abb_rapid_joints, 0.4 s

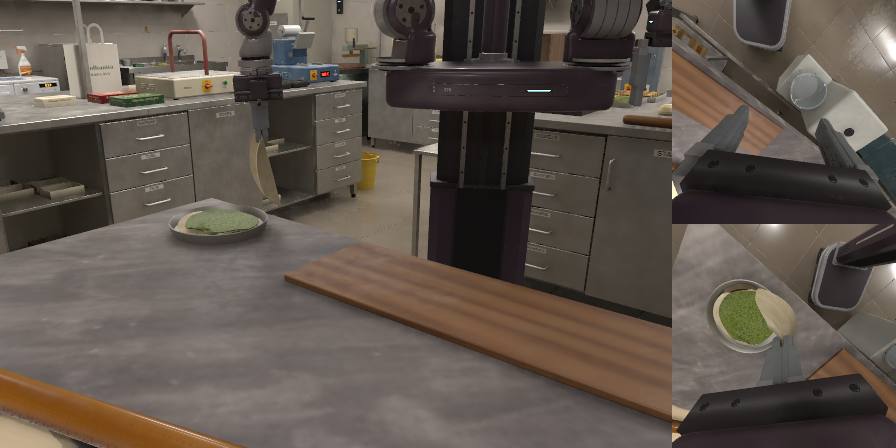R joints 71 9 43 107 0 22 -90, 157 -466 196, -1 3 -100, -33 94 3, 3. L joints 9 9 9 129 0 33 -9, 341 234 302, 0 0 -100, 0 100 0, 94. Torso joints 872. Base. Camera 1292 -108 408, -93 -17 -32, -18 98 -1
T_ROB_R: MoveAbsJ [70.9,9.4,43.0,107.4,0.4,21.9,-90.4], vmax, fine, tool0;
T_ROB_R: g_MoveTo 2.9;
T_ROB_L: MoveAbsJ [9.3,8.6,9.5,128.5,0.0,33.4,-9.3], vmax, fine, tool0;
T_ROB_L: g_MoveTo 94.0;
Set_torso [872.0];
Set_base [0.0,0.0,0.0];

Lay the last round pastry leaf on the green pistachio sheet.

T_ROB_R: MoveAbsJ [70.9,16.3,44.3,101.9,0.5,19.2,-90.5], vmax, fine, tool0;
T_ROB_R: g_MoveTo 0.0;
T_ROB_L: MoveAbsJ [9.2,8.7,9.4,128.5,0.0,33.4,-9.2], vmax, fine, tool0;
